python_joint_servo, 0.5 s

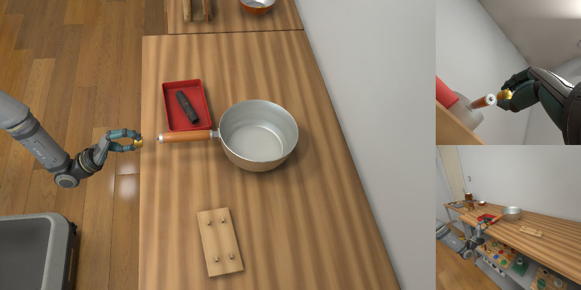R joints -9 56 -12 106 5 -105 5, 619 5 73, 100 0 -3, 3 7 100, 19, tips 13 22 105, 20 52 106, 5 55 105. Torso joints 471. Base. Camera 731 -594 868, 9 58 -81, 99 -11 4
arm.servo_j([-0.156, 0.970, -0.215, 1.847, 0.086, -1.841, 0.095])
arm.gripper.move(0.019)
arm.move_thumb(0.013, 0.022, 0.105)
arm.move_index(0.020, 0.052, 0.106)
arm.move_middle(0.005, 0.055, 0.105)
torso.move(0.471)
base.move(0.000, 0.000, 0.000)

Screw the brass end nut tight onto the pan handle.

arm.servo_j([-0.427, 1.004, -0.793, 1.851, -0.350, -1.745, -0.430])
arm.gripper.move(0.004)
arm.move_thumb(0.015, 0.039, 0.100)
arm.move_index(0.019, 0.043, 0.103)
arm.move_middle(0.005, 0.047, 0.102)
